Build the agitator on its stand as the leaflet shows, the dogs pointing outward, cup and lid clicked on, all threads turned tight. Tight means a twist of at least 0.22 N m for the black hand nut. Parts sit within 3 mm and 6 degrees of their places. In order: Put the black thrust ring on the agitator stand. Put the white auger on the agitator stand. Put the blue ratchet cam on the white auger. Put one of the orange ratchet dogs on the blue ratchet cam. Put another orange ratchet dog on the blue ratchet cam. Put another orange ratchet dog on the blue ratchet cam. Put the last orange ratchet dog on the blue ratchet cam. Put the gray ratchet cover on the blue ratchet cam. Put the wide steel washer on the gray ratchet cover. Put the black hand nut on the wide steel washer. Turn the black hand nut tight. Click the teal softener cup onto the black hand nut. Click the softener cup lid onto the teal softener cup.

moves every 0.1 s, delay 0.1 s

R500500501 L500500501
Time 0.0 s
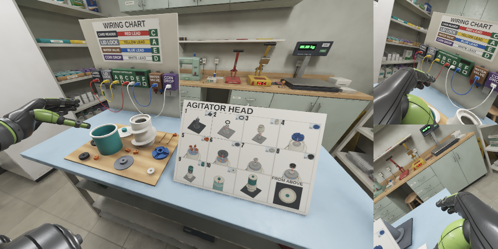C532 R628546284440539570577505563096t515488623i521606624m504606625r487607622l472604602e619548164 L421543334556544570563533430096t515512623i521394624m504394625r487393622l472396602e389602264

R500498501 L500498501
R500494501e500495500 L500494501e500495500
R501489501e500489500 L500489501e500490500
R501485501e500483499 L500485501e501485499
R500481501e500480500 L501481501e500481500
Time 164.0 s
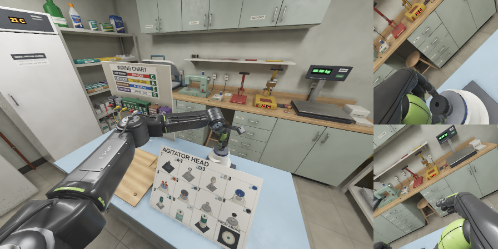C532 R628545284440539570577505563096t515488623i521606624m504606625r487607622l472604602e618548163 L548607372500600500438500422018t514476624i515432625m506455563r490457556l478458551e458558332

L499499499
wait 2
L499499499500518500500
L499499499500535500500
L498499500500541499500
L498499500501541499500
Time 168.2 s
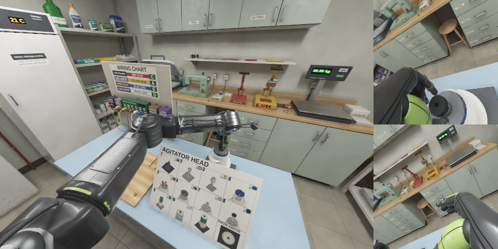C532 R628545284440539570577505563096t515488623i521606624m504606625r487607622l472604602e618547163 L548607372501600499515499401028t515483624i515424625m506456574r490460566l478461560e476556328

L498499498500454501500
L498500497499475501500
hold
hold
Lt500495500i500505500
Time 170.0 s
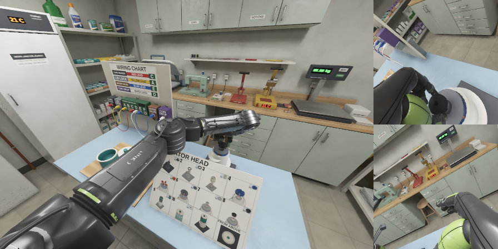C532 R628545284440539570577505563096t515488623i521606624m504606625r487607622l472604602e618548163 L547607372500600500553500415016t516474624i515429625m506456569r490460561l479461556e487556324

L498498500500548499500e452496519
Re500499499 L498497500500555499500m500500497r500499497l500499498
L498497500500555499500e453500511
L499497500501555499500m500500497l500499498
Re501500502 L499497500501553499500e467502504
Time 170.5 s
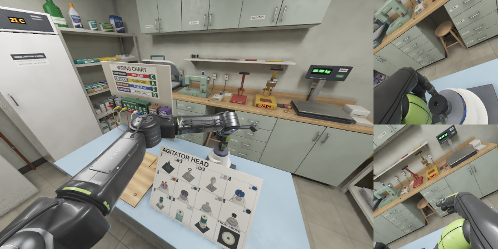C532 R628546284440539570577505563096t515488623i521606624m504606625r487607622l472604602e618548163 L547608371499600499478499403017t515475624i515430625m507456565r490459558l479460553e467557330

L499497500500548498500m500499498r499499499l500499498
L499497500500543498500
L499497500500541499500
L500497500500540499500r500498499
L500497500500540499500e516508498
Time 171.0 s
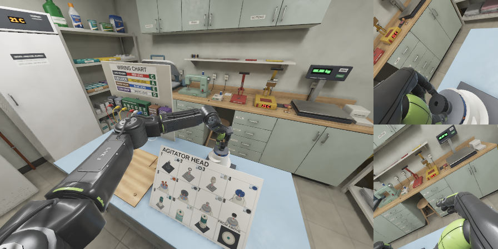C532 R628545283440539570577505563096t515488623i521606624m504606625r487607622l472604602e618548163 L547608371499600500411499454017t516475624i515430625m507455563r490458556l478458551e456560331

L500497500500538498500
L499497500500535499500
L499497500500532499500
L500498499500530499500t499484496i502514497
L500498498500519499500t499494499i501506499
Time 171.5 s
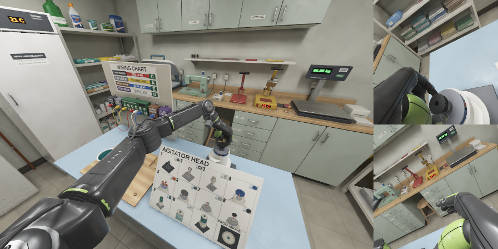C532 R628545283440539570577505563096t515488623i521606624m504606625r487607622l472604602e618548163 L547608372500600500402500518017t517475624i515430625m507455563r490457556l478458551e469563330

L499497498500507500500t500501500i500499500
Lt500502500i500497500
Lt500504500i500495500
L499499498t498506500i500494500m500501505r500501502l500501501
Li500497500m500502507r500502506l501502505
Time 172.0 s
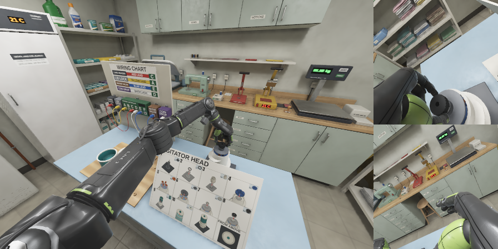C532 R628545283440539570577505563096t515488623i521606624m504606625r487607622l472604602e618548163 L548607372500600500406500534024t517479624i515426625m507455563r490457556l478458551e477562328

Lt498503500i500499500m500502507r500502504l500501504
Lt499500500m500500506r500502506l501501506
L498499500500497500500m500499504r500501505
L498499500500492500500m500499503l501501504
L497499499500490500500r500500502l500500502
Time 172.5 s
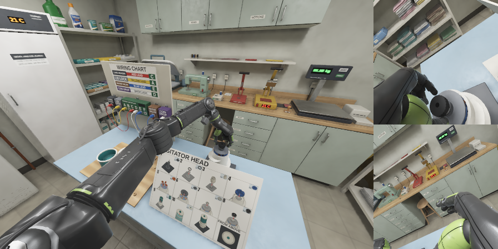C532 R628545283440539570577505563096t515488623i521606624m504606625r487607622l472604602e618548163 L548607372500600500405500531027t515483625i515424625m507457573r490460564l479461558e474563328

L497499499500490500500r500500501
L498498499500490500500r500500501
L499498499500490500500
L499499499500490499500e487499502
L499499499500490499500
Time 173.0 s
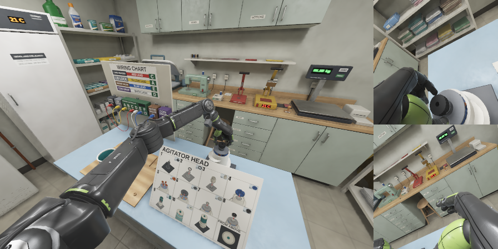C532 R628545283440539570577505563096t515488623i521606624m504606625r487607622l472604602e618547163 L548607371499600500401500513027t515483625i515424625m507456574r490460566l479461560e466563330

L499498500500490500500
L498499500500490500500
L498499499500488500500
L499499499500478500500
L499498499500467500500
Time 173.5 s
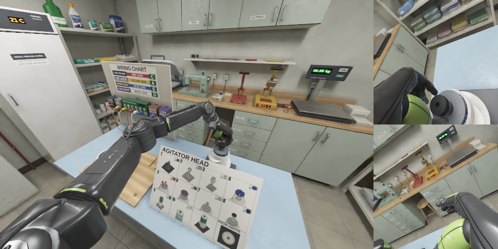C532 R628545283440539570577505563096t515488623i521606624m504606625r487607622l472604602e618548162 L547608372500600500400500491027t515483625i515424625m507456574r490460566l479461560e460563331

L498498499500462500500e487483502
L499498499500460499500e494486501
L500499499500459499500
L499500499499458500500
L499498499499454500500
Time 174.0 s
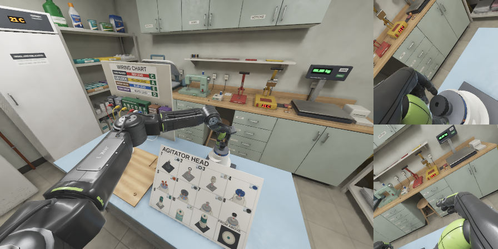C532 R628545283440539570577505563096t515488623i521606624m504606625r487607622l472604602e618548163 L548607371500600500425500434027t515483625i515424625m507456574r490460566l479461560e456557331

L499499499500449500500
L499499500500446500500
L499499500499444501500e552496488
L499500499499443501500
L499499498499448501500
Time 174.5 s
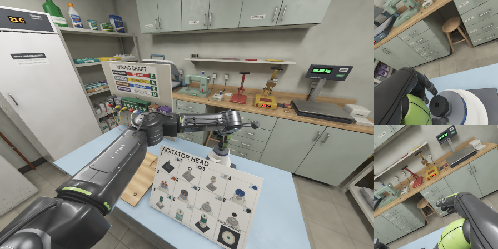C532 R628545284440539570577505563096t515488623i521606624m504606625r487607622l472604602e618548163 L547607372501600500508500400027t515483625i515424625m507456574r490460566l479461560e474554329

L498501496499468501500
hold
hold
hold
hold
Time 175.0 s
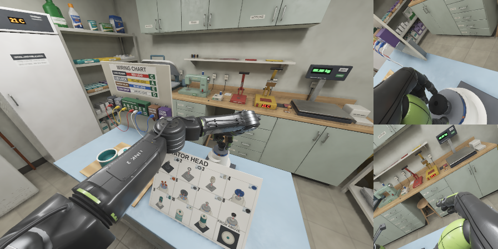C532 R627545284440539570577505563096t515488623i521606624m504606625r487607622l472604602e618548163 L547607372500600500554500416027t515483625i515424625m507456574r490460566l479461560e488555323

hold
L499499499
hold
hold
Lt500498500i500501500
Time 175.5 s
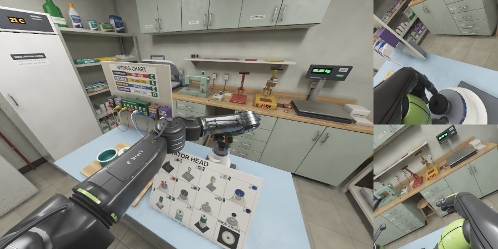C532 R628545284440539570577505563096t515488623i521606624m504606625r487607622l472604602e618548163 L547607371500600500554500416027t515483625i515424625m507456574r490460566l479461560e488555323

L497497500t500495500i500505500
Lt500495500
L498497500t500495500i500505500
L499498499500503500500t500496500i500505500
L499498500500522499500t499500500
